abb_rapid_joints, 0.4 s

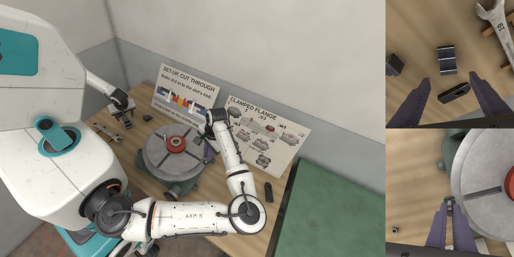R joints 97 55 -87 106 97 -97 -111, 443 -264 179, -1 0 -100, 31 95 0, 10. L joints 108 48 -125 123 -106 85 143, 409 303 75, 16 38 -91, -92 38 0, 72. Torso joints 371. Base. Camera 59 -430 862, 53 36 -77, 61 -79 6
T_ROB_R: MoveAbsJ [97.0,55.1,-87.4,105.8,96.5,-97.1,-110.6], vmax, fine, tool0;
T_ROB_R: g_MoveTo 10.4;
T_ROB_L: MoveAbsJ [108.2,47.6,-124.5,123.0,-106.4,85.1,143.5], vmax, fine, tool0;
T_ROB_L: g_MoveTo 72.4;
Set_torso [370.6];
Set_base [0.0,0.0,0.0];

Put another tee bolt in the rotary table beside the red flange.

T_ROB_R: MoveAbsJ [97.3,53.3,-87.1,105.7,96.5,-96.8,-114.1], vmax, fine, tool0;
T_ROB_R: g_MoveTo 0.0;
T_ROB_L: MoveAbsJ [108.3,47.7,-124.5,123.0,-106.4,85.0,143.4], vmax, fine, tool0;
Set_base [-0.2,0.0,0.0];
